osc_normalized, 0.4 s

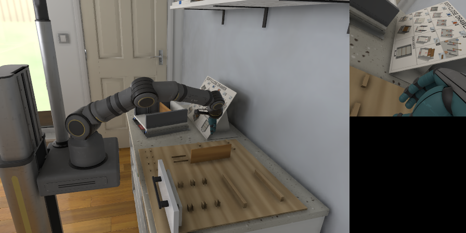R 618 98 127, 1 -1 -100, 46 89 0, 18, tips 12 24 105, 18 54 105, 4 55 105. Base. Camera 190 -901 627, 22 90 -37, 97 -23 2

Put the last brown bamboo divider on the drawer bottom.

[-0.095, -0.259, -0.078, 0.000, 0.012, 0.540, 0.56, 0.000, 0.000, 0.000, 0.000, 0.000, 0.000, 0.000, 0.000, 0.000, 0.000, 0.000, 0.000]
